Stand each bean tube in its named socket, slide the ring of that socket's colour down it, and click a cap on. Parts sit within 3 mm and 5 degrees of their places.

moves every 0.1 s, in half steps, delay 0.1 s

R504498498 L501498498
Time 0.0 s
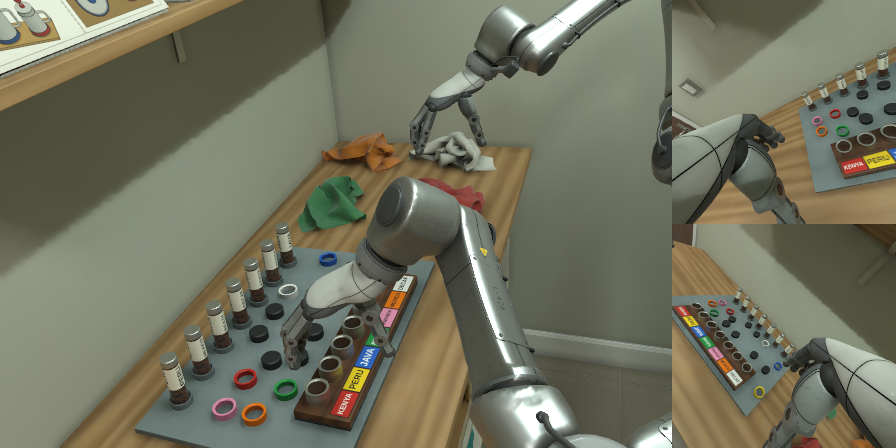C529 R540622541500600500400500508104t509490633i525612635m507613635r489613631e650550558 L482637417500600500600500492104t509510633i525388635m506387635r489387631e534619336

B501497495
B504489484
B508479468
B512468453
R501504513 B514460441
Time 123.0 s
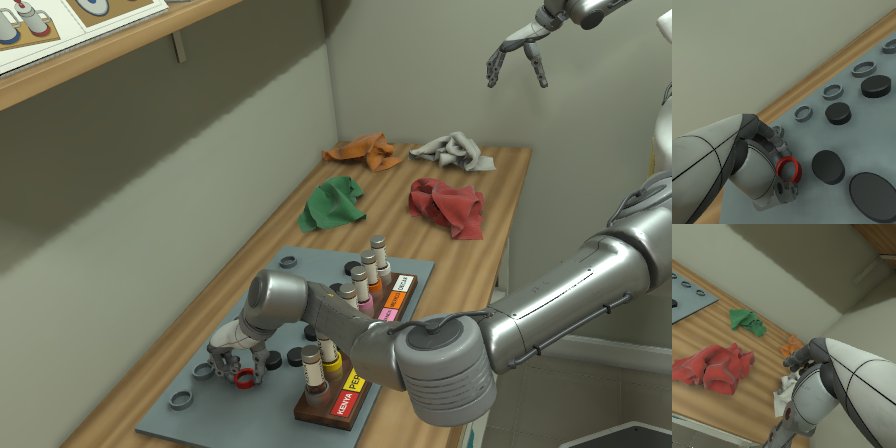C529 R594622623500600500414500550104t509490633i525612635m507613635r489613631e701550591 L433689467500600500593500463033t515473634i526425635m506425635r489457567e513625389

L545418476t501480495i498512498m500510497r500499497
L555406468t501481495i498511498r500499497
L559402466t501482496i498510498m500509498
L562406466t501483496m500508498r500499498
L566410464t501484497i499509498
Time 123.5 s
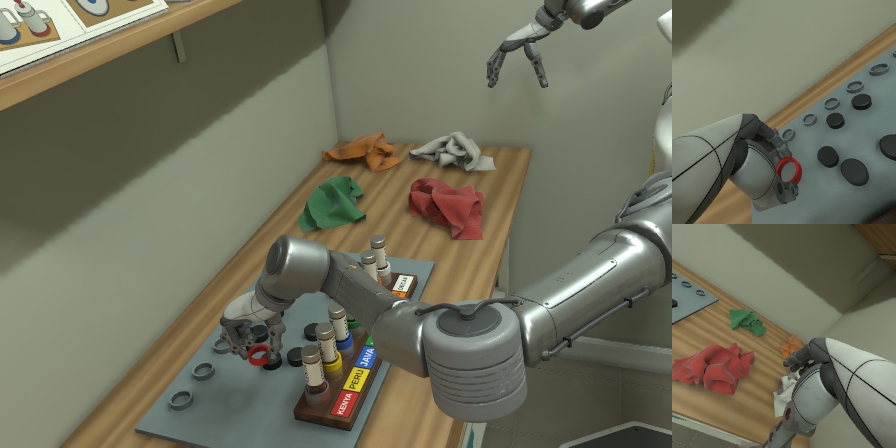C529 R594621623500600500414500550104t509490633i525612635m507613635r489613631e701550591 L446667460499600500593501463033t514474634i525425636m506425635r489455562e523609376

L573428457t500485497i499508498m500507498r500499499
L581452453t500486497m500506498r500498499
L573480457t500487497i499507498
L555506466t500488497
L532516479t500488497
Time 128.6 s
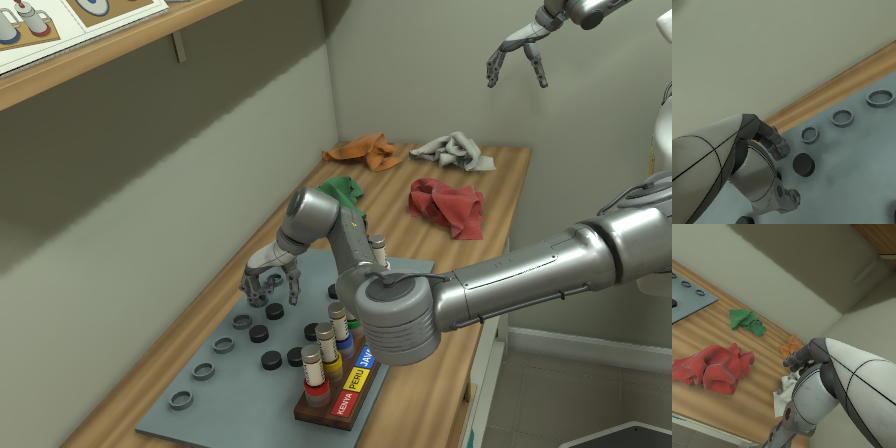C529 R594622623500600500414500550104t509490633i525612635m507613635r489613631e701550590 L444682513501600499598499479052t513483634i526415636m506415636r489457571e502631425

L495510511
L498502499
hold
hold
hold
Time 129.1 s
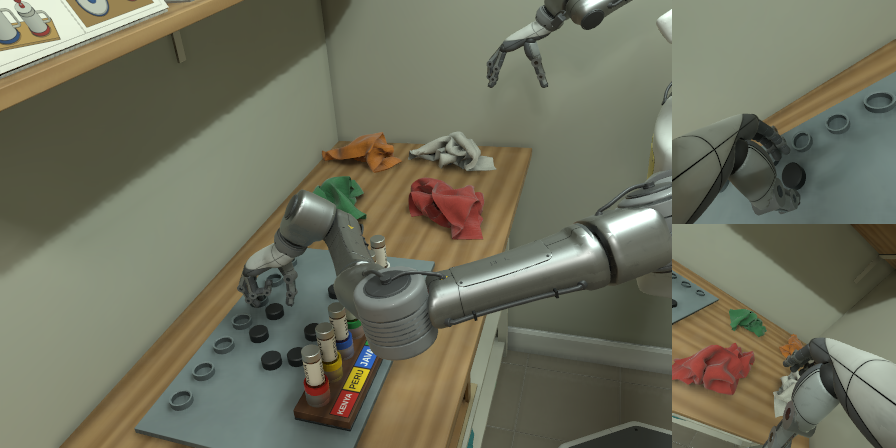C529 R594622623500600500414500550104t509490633i525612635m507613635r489613631e701550590 L443684516500600500598500479052t513483634i526415636m506415636r489457571e502632426

hold
L500498497
hold
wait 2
L501514496t501496500i500505500m500504500
L499528494t501493500i500508500m500508500
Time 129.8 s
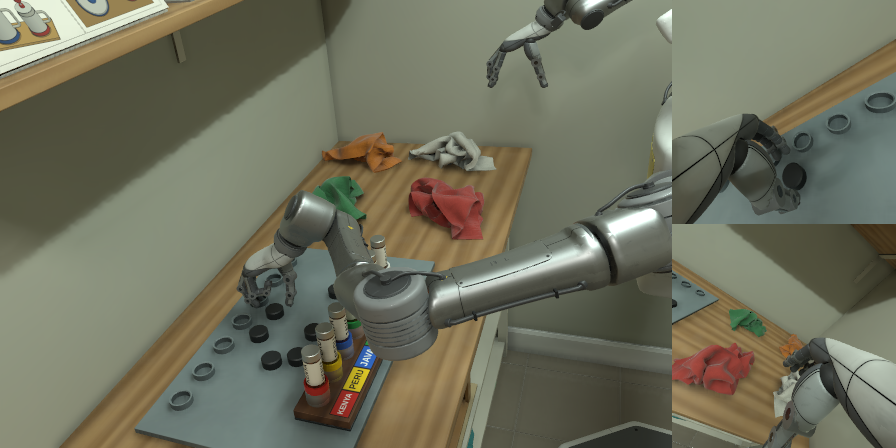C529 R594622623500600499414500550104t509490633i525612635m507613635r489613631e701550591 L443684515500600500598500479052t513483634i526415636m506415636r489457571e502632426

L500530497t502490500i500511500m500510500
L500520500t502491500i500507500m500506500e501506506
Lt501496500i500505500m500506500
Lt500497499i499505499m500503499
Lt501485496i498510497m500508497r500500498
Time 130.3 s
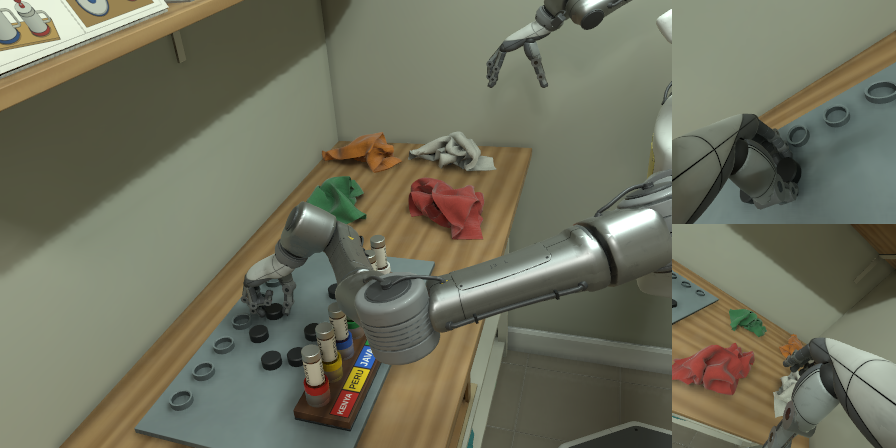C529 R594622623500600500414500550104t509490633i525612635m507613635r489613631e701550591 L442690515500600500598500479033t514474635i526426636m506425636r489457571e502634426

Lt502474492i498514496m500512495r500500497
Lt502475493i498512497m500511496r500500497
L503496500t502476493i498513497m500511496r500500497
L513480502t502477494r500500497
L527460507t501479494i499512497m500510497r500500497
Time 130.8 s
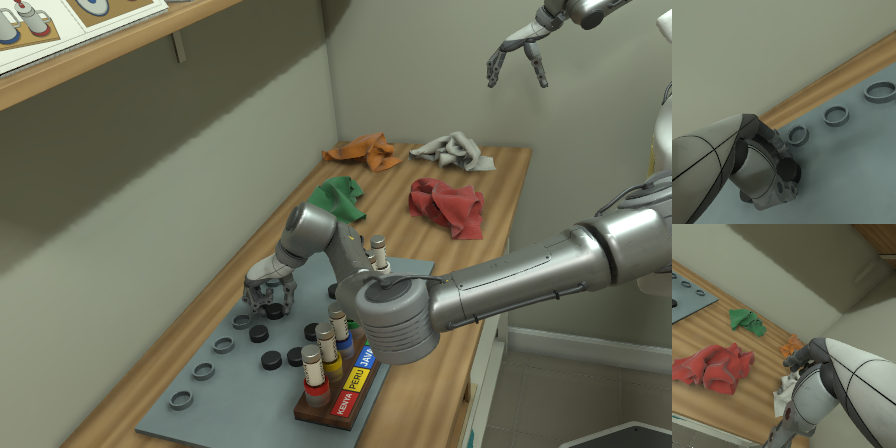C529 R594622623500600499414500550104t509490633i525612635m507613635r489613631e701550591 L443688516500600500598500479030t515473634i526427636m507427635r489457567e502634426

L543446512t501480495i499511497m500509497r500500497
L557440517500502500500t501482495i499510497m500508497r500499497
L569436521500504500500t501484496i498509498m500507498r500499497
L576436521500506500500t501485497i498508498
L582436523498508499500t501485497r500499498e495466506
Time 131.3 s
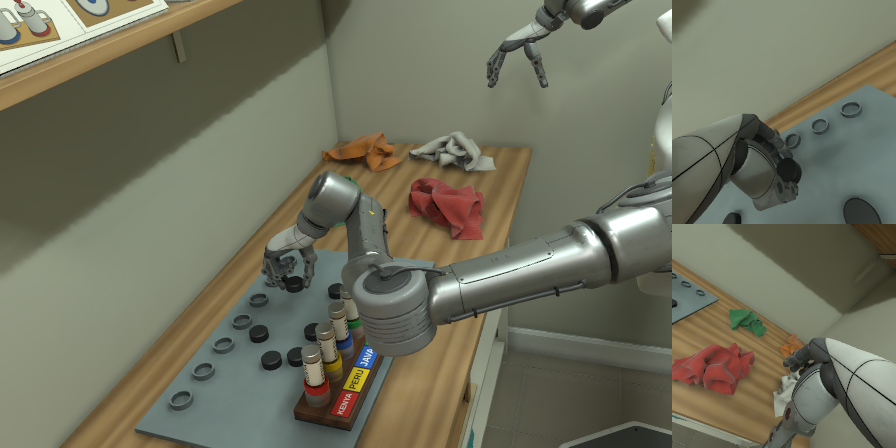C529 R594622623500600499414500550104t509490633i525612635m507613635r489613631e701550591 L456675520499600500597501477031t515474634i526427636m507427635r489456562e502629425

L588436522500508497500t501486497i499508498m500506498
L589436520500510497500t501486497r500499499
L591440517498510499500t501486497r499498499
L588446515500510500500t501487497i499507498
L585456512500510497500t501487497
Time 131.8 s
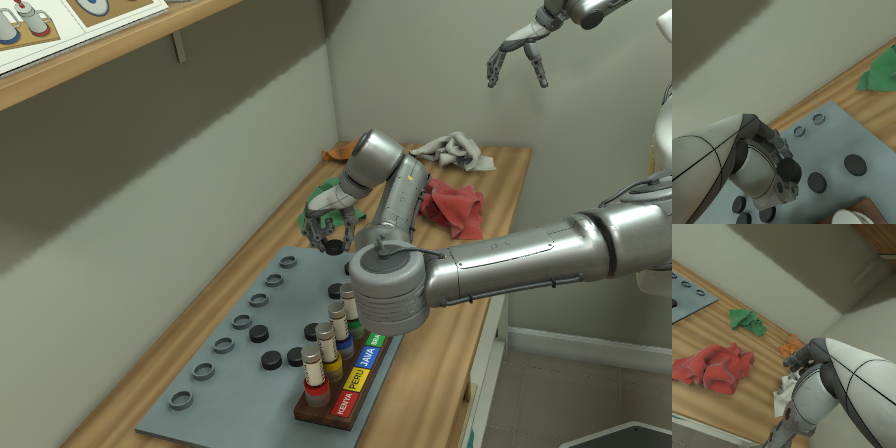C529 R594622623500600499414500550104t509490633i525612635m507613635r489613631e701550591 L482658525499600500595501468031t515474634i526427636m507427635r489453560e500621428

L579468510500508497500t501487497e497478518
L573482508498508499500t501486497e498484520
L558502505t501485496
L545514503501504498500t501485496i499508498
L524514500501502498500t501485496
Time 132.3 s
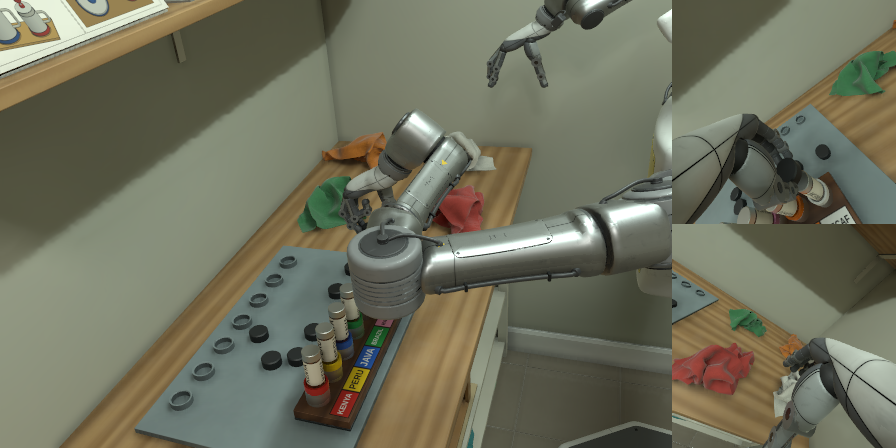C529 R594622623500600499414500550104t509490633i525612635m507613635r489613631e701550591 L498655527499600500593501463031t515474634i526427636m507426635r488453560e500618431

L508504499t501484496m499507498
Lt501483496i498509498
Lt501482496
L501500498t501483496
L501504496t501483496
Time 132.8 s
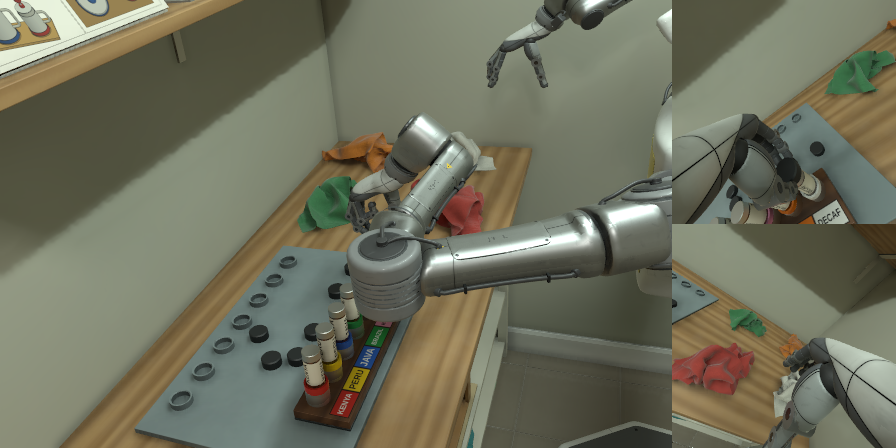C529 R594622623500600499414500550104t509490633i525612635m507613635r489613631e701550591 L499656528500600500593500462031t515473634i526427636m506426635r488453560e500620432

L499508494t501484496
L498514496t501485496
L500518497t501485497
Lt501485497i499509498
Lt501485497
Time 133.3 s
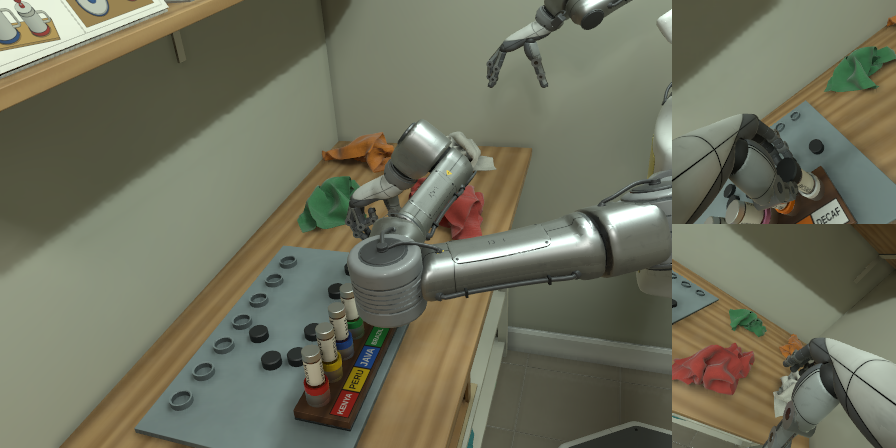C529 R594622623500600499414500550104t509490633i525612635m507613635r489613631e701550591 L499660527500600500593500462031t515474634i526427636m506426635r488453560e500622431

Lt501485497i499508498
Lt500486497m500506498
L500500497t500489498i499506499m500505499
L500502497t500496499i500502499m500502499
L501504498t500501500i500499500m500499500
hold
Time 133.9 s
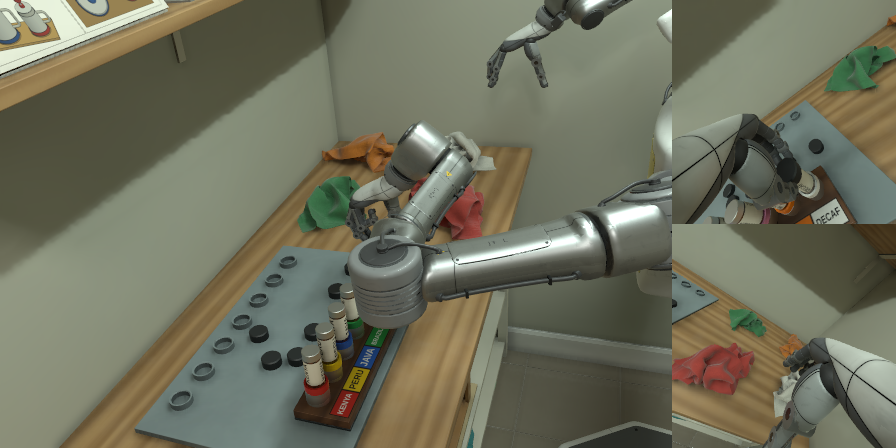C529 R594622623500600499414500550104t509490633i525612635m507613635r489613631e701550591 L499660527500600500593500462032t514475634i526427636m506426635r488453560e500622431

Lt500501500i500499500m500499500
Li500499500m500499500
L501496496t500503500i500497500m500497500
L502476494t499506500i500492500m500494500r500502503
L500456493t499508500i499490500m500491500r500501505
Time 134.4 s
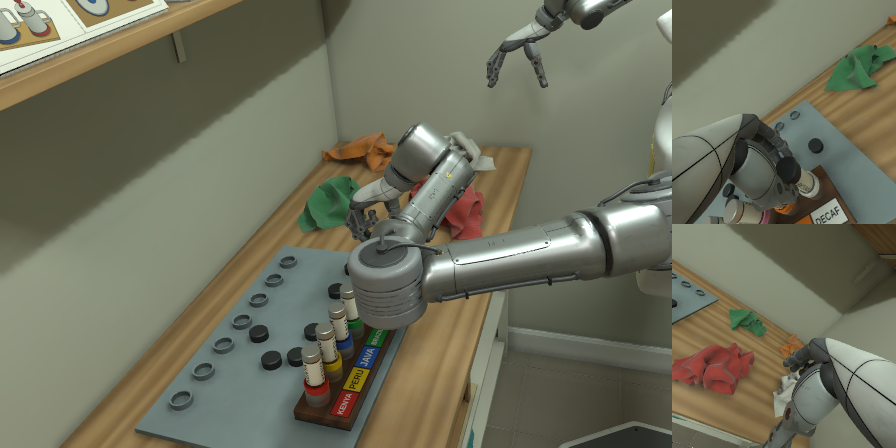C529 R594622623500600499414500550104t509490633i525612635m507613635r489613631e701550591 L499660527500600500593500462038t514477634i526424636m506423636r488453560e500622431

L483454485500498500500t499505500r500501506
L462464480r501501506
L443488483500494500500r501501505
L431512489500492500500r501502504
L431538499500490500500
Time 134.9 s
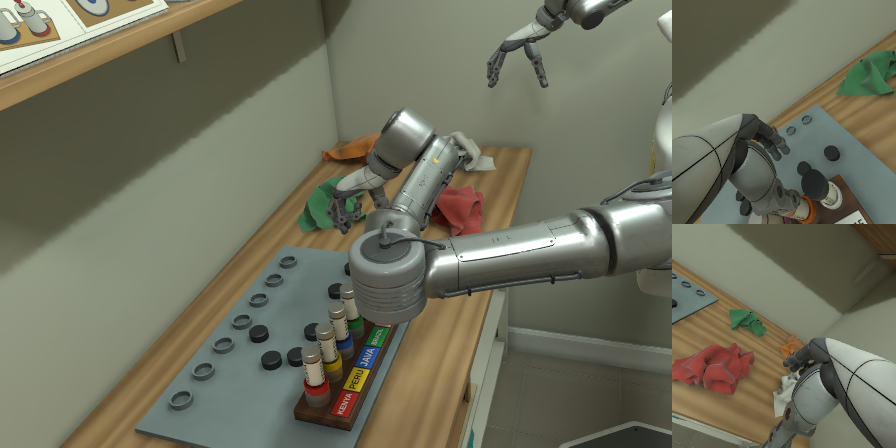C529 R594622623500600500414500550104t509490633i525612635m507613635r489613631e701550591 L490653524500600500594500465052t513484634i525415636m506415636r489455569e500617428

L440556508500490500500m501500500e500528510
L453572510500488503500r500500501e501538516
L466582510500488503500e502546514
L480586508502490501500
L486584505502492501500
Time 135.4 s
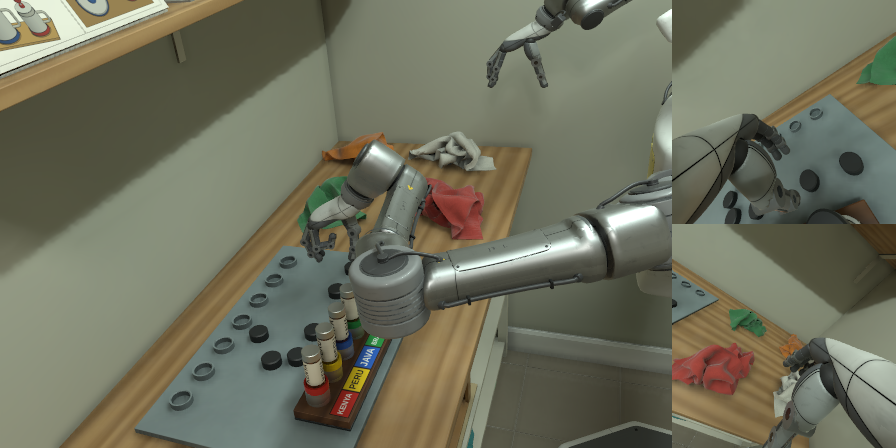C529 R594622623500600499414500550104t509490633i525612635m507613635r489613631e701551591 L476672527501600500597499476052t513484634i525415636m507415636r490457571e501628430

L495568504502494501500
L500552500
L503528500500498503500
hold
hold
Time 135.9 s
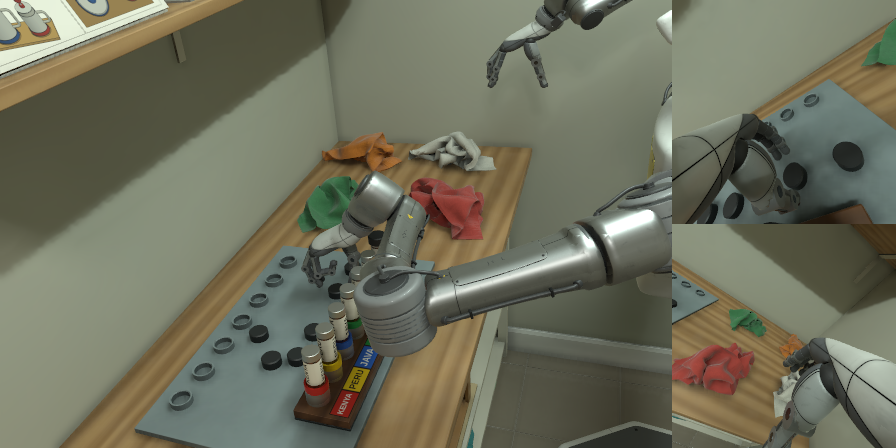C529 R594622623500600499414500550104t509490633i525612635m507613635r489613631e701551591 L475684527500600500598500479052t513484634i525415636m507415636r490456571e502635432

hold
L500514497t501496500i500504500m500504500
L500530497t501493500i500507500m500508500
L501530498t502490500i500510500m500510500
L501520498t502490500i500506500m500506500e501504506
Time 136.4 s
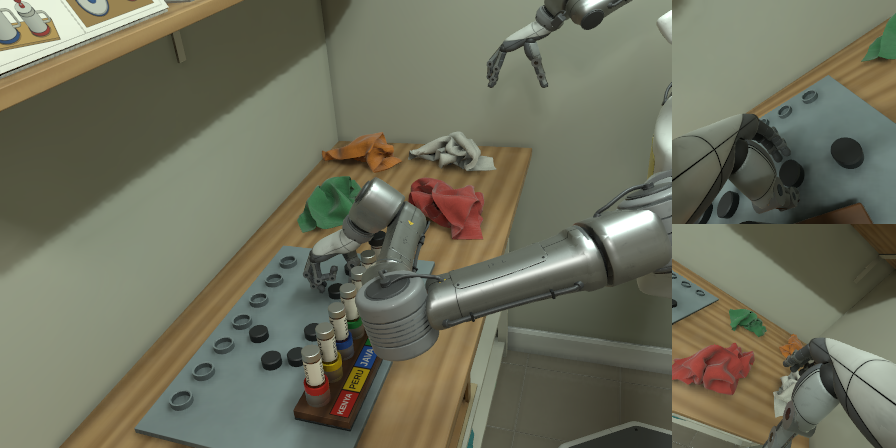C529 R594622623500600499414500550104t509490633i525612635m507613635r489613631e701551591 L475688527499600500598501479042t514479634i525420636m507421636r490456571e502637432

Lt501496500i500506500m500506500e500498500
Lt500496499i500504499m500504499
L501500498t501483495i499510497m499510496r500500497
Lt503470490i498515495m499514494
Lt503471490i498513496r500500497
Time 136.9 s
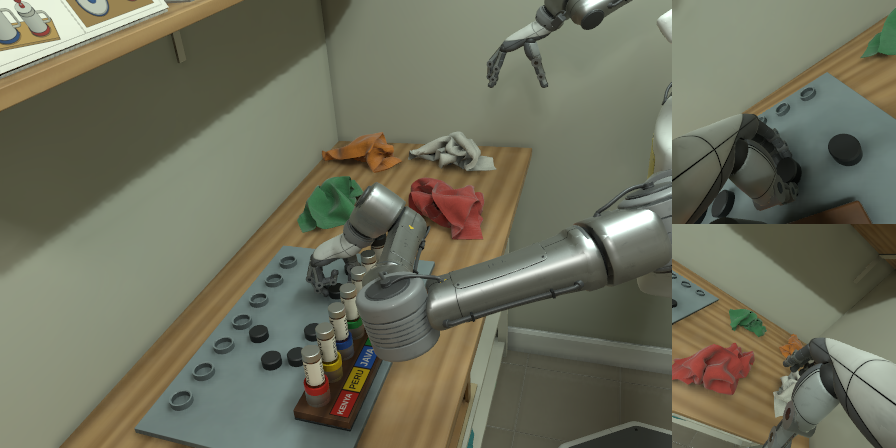C529 R594622623500600500414500550104t509490633i525612635m507613635r489613631e701550591 L475690527499600500598501479031t515474634i526427635m507427635r490456570e502638432

L501494498t503471491i498514497r500500497
L504476498t502473491r500500497
L508450499t502474492m500513496r500500497
L517424497501502498500t502477493i499513496m500511496r500500497
L522404494500504500500t501479494i499512497m500510497r500499497
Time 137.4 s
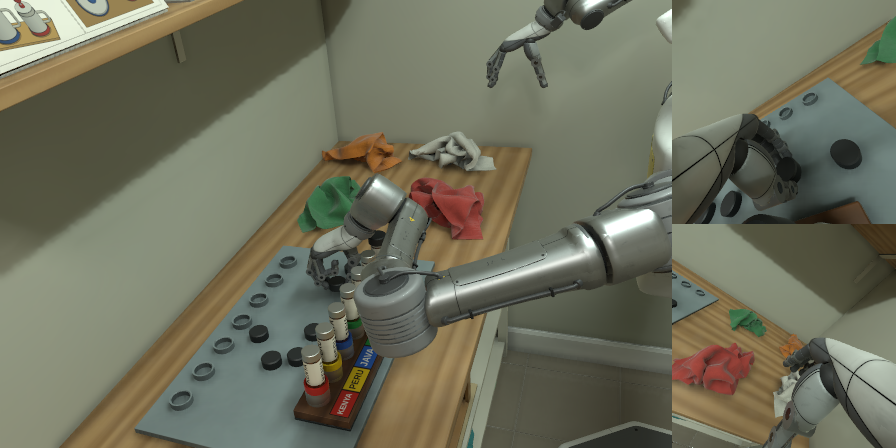C529 R594622623500600499414500550104t509490633i525612635m507613635r489613631e701550591 L477681527500600500598500478030t515473634i526426636m507426635r490456565e502634431

L528396488500508500500t501482495i499510497m500509497r500499497e492442494
L533396485498510499500t501483496e494440488
L536406477498512499500t500484496i498509498m499508497r499499498e498446476
L541422468500514500500t500484496i498508498e501452468
L545450458500514500500t501483496r500499499
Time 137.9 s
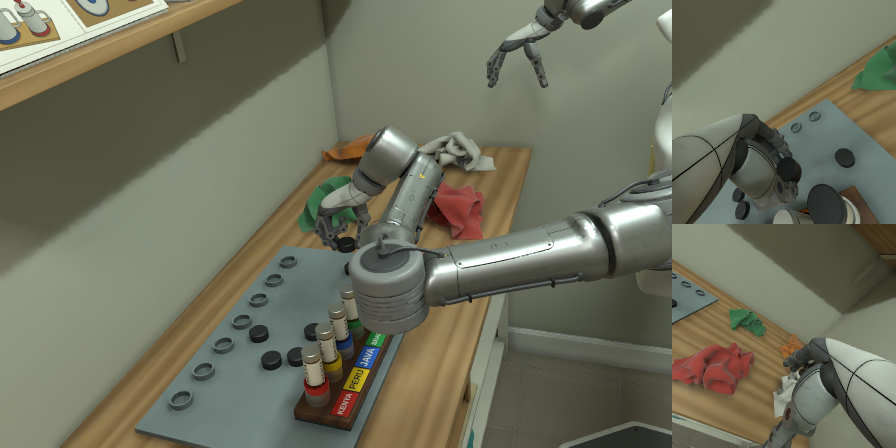C529 R594622623500600499414500550104t509490633i525612635m507613635r489613631e701550591 L484658524499600500596501470031t515474634i526426635m507427635r489455561e500622428

L546474454498512499500t501482495i499509497r500499499
L537502460500508497500t501481495i499510497m500509497
L528520468500506497500t501480494
L516518482t501478494i498511498m500510497
Lt501478494
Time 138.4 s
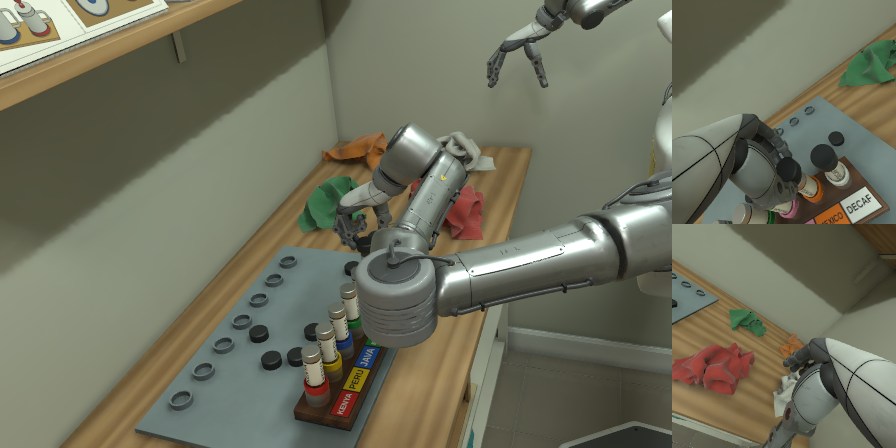C529 R594622623500600499414500550104t509490633i525612635m507613635r489613631e701550591 L494656514500600500593500463030t515473634i526426635m506427635r489454560e502619417

Lt501478494i498512497
Lt501478494
L501500498t500480495i499511497
L501504498t500481495m500509497
L500510497t500481495i499510497
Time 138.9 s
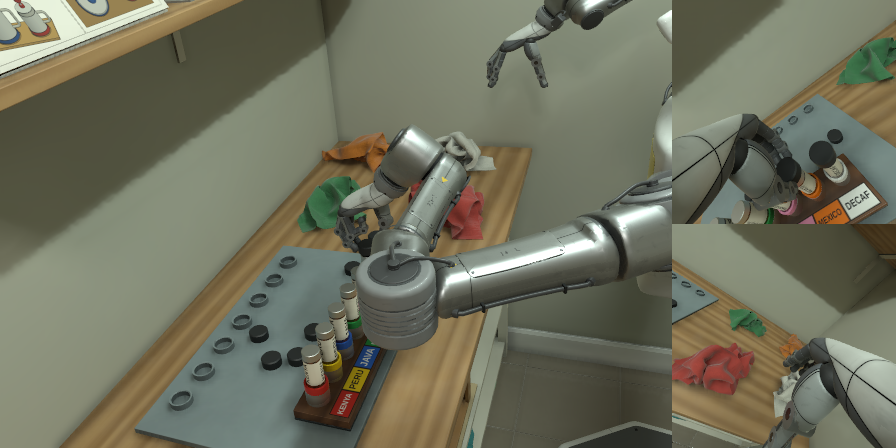C529 R594622623500600499414500550104t509490633i525612635m507613635r489613631e701550591 L494657514500600500593500462031t515473634i526427635m506427635r489454560e502619417

L500516497t500481495
L501518498t500481495m500508497
L501512498t500481495
L501502498t500480495m500509497
Lt500480495
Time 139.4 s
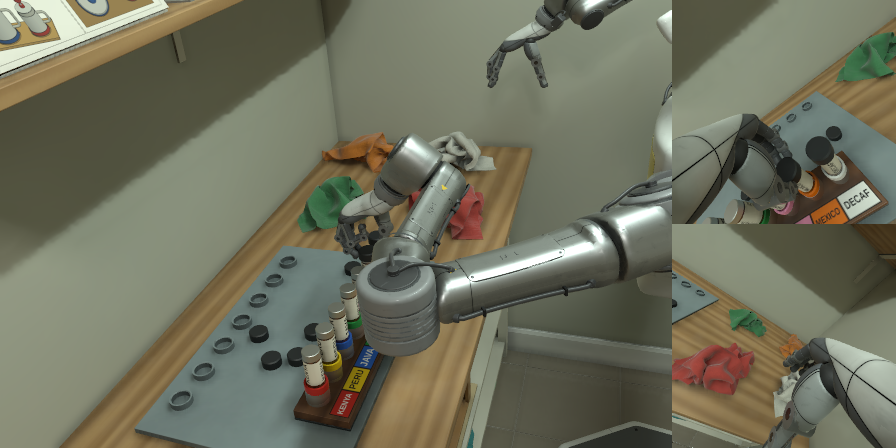C529 R594622623500600500414500550104t509490633i525612635m507613635r489613631e701550591 L494660514500600500593500462031t515473634i526427635m507427635r489454560e502621416

Lt500479494
Lt500484496i499508498m500507498
L501502498t500495499i500503499m500502499
L501504498t500501500i500499500m500499500
hold
Li500499500m500499500
Lt500501500i500499500m500499500
L501496498t500503500i500497500m500497500
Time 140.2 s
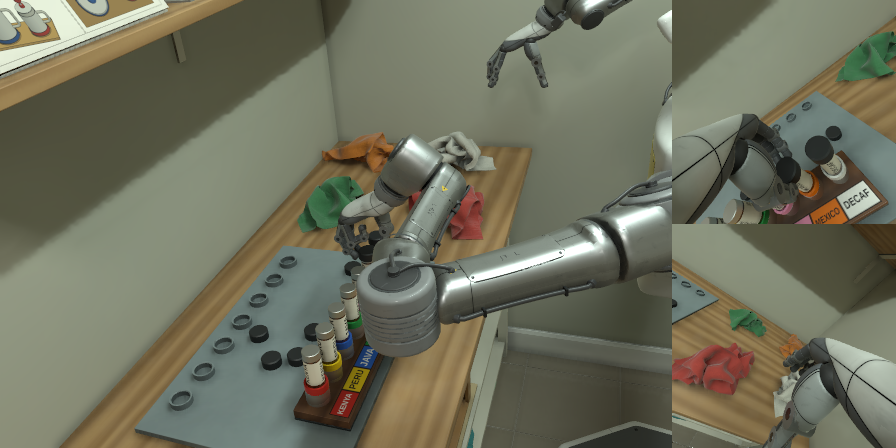C529 R594622623500600499414500550104t509490633i525612635m507613635r489613631e701550591 L494661514500600500593500462034t514475634i526425635m507425635r489454560e502622416

L506474499t499507500i500493500m500492500r500501503
L506452505t499508500i500491500m500491500r500501506
L503444530t499505500r500501507
L495452558r500501506
L483474581500498500500r500501505e487486587
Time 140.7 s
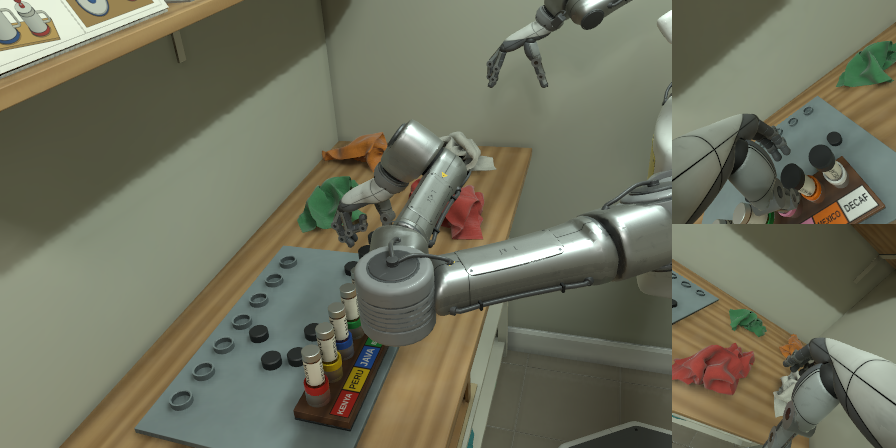C529 R594621623500600500414500550104t509490633i525612635m507613635r489613631e701550591 L494652518500600500593500462051t513483634i526416635m507416635r489455566e501617424

L470498592500496500500r500501504
L466526591502494501500
L468552581500494503500
L475578561500494503500
L483596544503494502500e507554545
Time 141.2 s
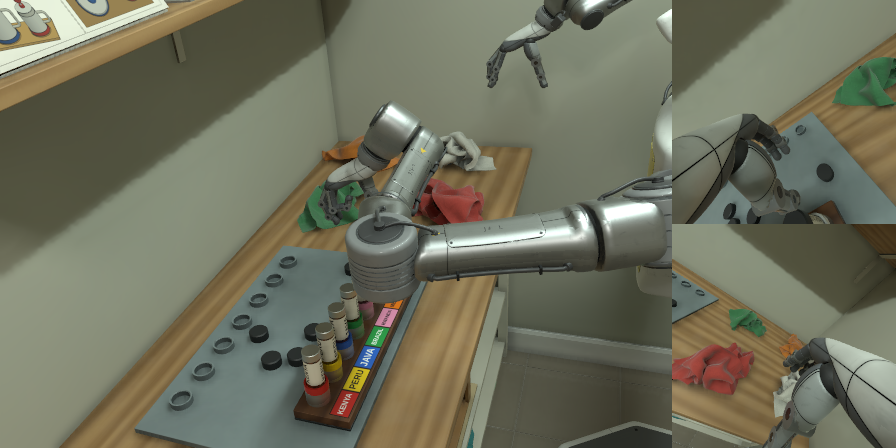C529 R594622623500600500414500550104t509490633i525612635m507613635r489613631e701550591 L487655540501600499594499466052t513483634i526415635m507415635r489456571e500619443

L490606527503494502500
L497602515502496501500
L501582506502496501500
L502558501
L501528498
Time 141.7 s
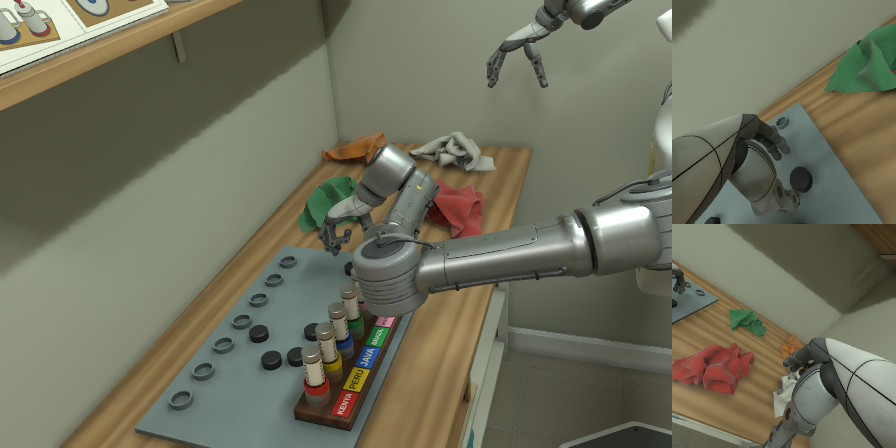C529 R594622623500600499414500550104t509490633i525612635m507613635r489613631e701550590 L484681548500600500596500471052t513483634i526415635m507415635r489456571e502635450

L501510496
hold
hold
L501514496t500498500i500502500m500502500
L501530496t501495500i500505500m500505500
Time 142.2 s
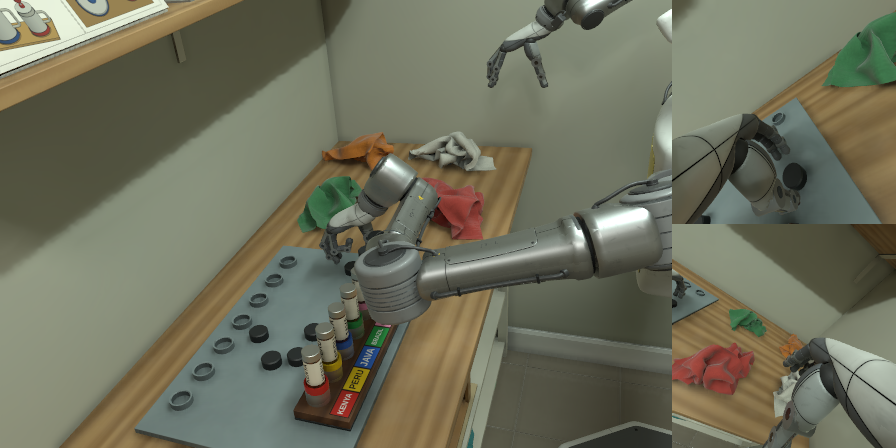C529 R594622623500600499414500550104t509490633i525612635m507613635r489613631e701550591 L485684548500600500596500471052t513483634i526415635m507415635r489456571e503636450

L500530497t501492500i500508500m500508500e503512500
L500520497t502490500i500510500m500510500
Lt500497500i499501500m500501500
Lt501486497i499506499m500506498r500500498
Lt502473492i498512497m500512496r500500497
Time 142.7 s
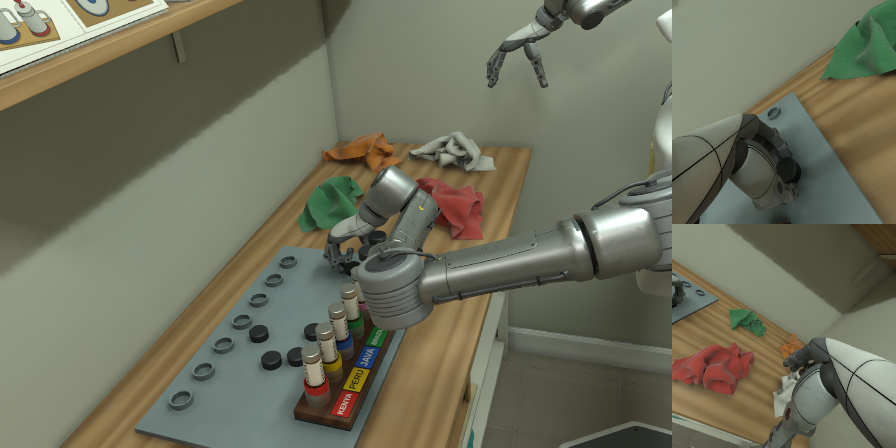C529 R594622623500600499414500550104t509490633i525612635m507613635r489613631e701550591 L484690547500600500596500471035t514475634i526424635m507424635r489456571e503639450

Lt503466488i498518495m499518494r500500497
Lt503468488i498518495m499517494r500500497
L500494497t503467488i498518495m499518494r500500497
L497476490t503469489i498517495m500517494r500500497
L494452481t502476493i498513497m500513496r500499497
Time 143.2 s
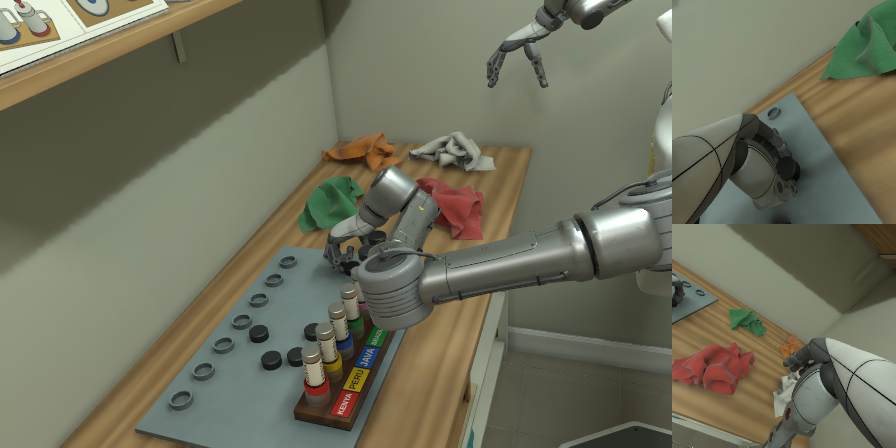C529 R594622623500600499414500550104t509490633i525612635m507613635r489613631e701550591 L484689547500600500596500471029t515471634i526426635m506426635r489456566e503638449

L490426466t501482495i499509498m500509497r500499497
L486410451500502500500t500484496i499508498m500508497r500499497e487446456
L487402439t500485496i499508498r500499497e488440445
L489402433500504500500t500484496e493442435
L495408425500506500500t501481495i498509498m500509497r500499498e497446429
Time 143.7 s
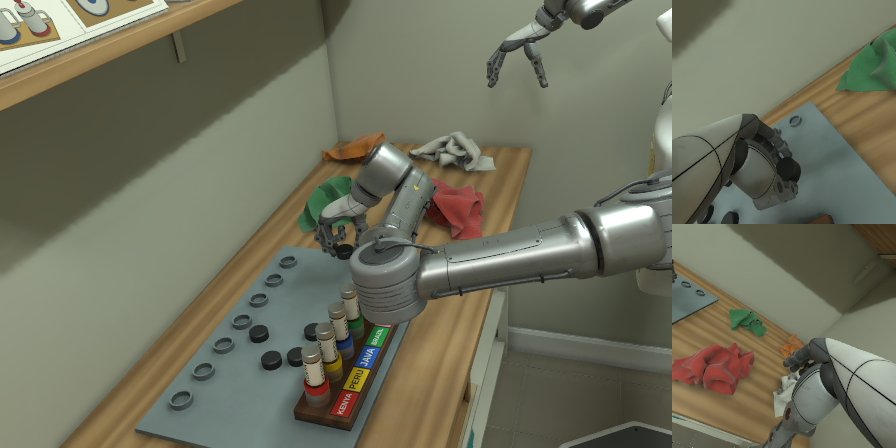C529 R594622623500600499414500550104t509490633i525612635m507613635r489613631e701550591 L481671538499600500595501470031t515473634i526426635m506426635r489455562e501628440

L503418418498506499500t501478494i498511498m500511497r500499499e503450421
L513436408498506499500t501477493i498511497m500511496e509458413
L519454402t501478493e515468407
L527482401500504497500t501479494e523478403
L531506409500506497500t501479494m500510497
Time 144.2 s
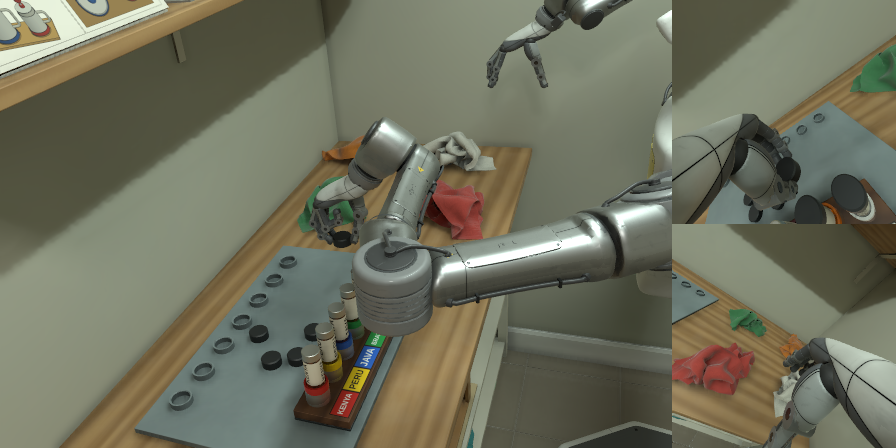C529 R594622623500600499414500550104t509490633i525612635m507613635r489613631e701550591 L483652514499600501594501465030t515472634i525426635m506426635r489454560e503615412

L528522431t501478494
L520528455498502499500t501478494
L511520478t500482495i499509498m500509497
Lt500486497i499507499m500507498
Lt500486497
